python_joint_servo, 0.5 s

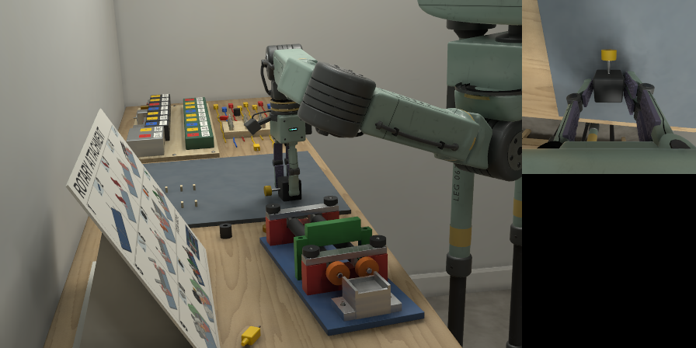R joints 4 110 79 120 67 89 -99, 375 -367 42, 0 0 -100, -45 -89 0, 51. Torso joints 591. Base. Camera 1323 672 483, -62 -73 -29, -76 65 -5
arm.servo_j([0.063, 1.918, 1.373, 2.099, 1.172, 1.557, -1.724])
arm.gripper.move(0.051)
torso.move(0.591)
base.move(0.000, 0.000, 0.000)

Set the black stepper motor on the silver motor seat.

arm.servo_j([0.063, 1.917, 1.373, 2.098, 1.173, 1.557, -1.720])
arm.gripper.move(0.033)
